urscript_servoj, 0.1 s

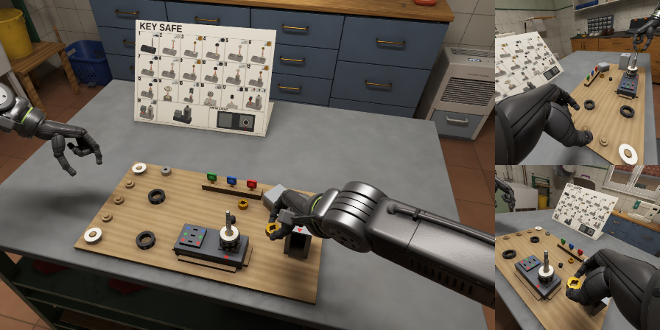R joints 109 66 -117 130 71 -36 66, 442 -129 144, -13 43 -89, 96 28 0, 10, tips 13 24 104, 13 56 105, 6 38 53, -8 35 48, -18 35 43. L joints 96 68 -105 84 139 -60 -28, 509 296 141, -33 -42 -85, -79 62 0, 28, tips 13 -11 104, 13 -67 106, 5 -37 62, -8 -34 55, -18 -33 50. Torso joints 722. Base. Camera 82 -174 638, 70 18 -69, 24 -97 -1
servoj([1.9064, 1.1553, -2.0443, 2.2751, 1.2415, -0.6283, 1.1539]) # right
rq_move(224) # right
set_thumb([0.013, 0.024, 0.104]) # right
set_index([0.013, 0.056, 0.105]) # right
set_middle([0.006, 0.038, 0.053]) # right
set_ring([-0.008, 0.035, 0.048]) # right
set_little([-0.018, 0.035, 0.043]) # right
servoj([1.6794, 1.1946, -1.8390, 1.4709, 2.4332, -1.0506, -0.4930]) # left
rq_move(167) # left
set_thumb([0.013, -0.011, 0.104]) # left
set_index([0.013, -0.067, 0.106]) # left
set_middle([0.005, -0.037, 0.062]) # left
set_ring([-0.008, -0.034, 0.055]) # left
set_little([-0.018, -0.033, 0.050]) # left
set_torso([0.722])
set_base([0.000, 0.000, 0.0000])

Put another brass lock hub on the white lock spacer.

servoj([1.9278, 0.9409, -1.9759, 2.1321, 1.6127, -0.5886, 0.8071]) # right
rq_move(255) # right
set_thumb([0.014, 0.039, 0.100]) # right
set_index([0.015, 0.042, 0.101]) # right
set_middle([0.006, 0.038, 0.052]) # right
set_ring([-0.008, 0.035, 0.047]) # right
servoj([1.6797, 1.1967, -1.8390, 1.4736, 2.4330, -1.0497, -0.4930]) # left
rq_move(166) # left
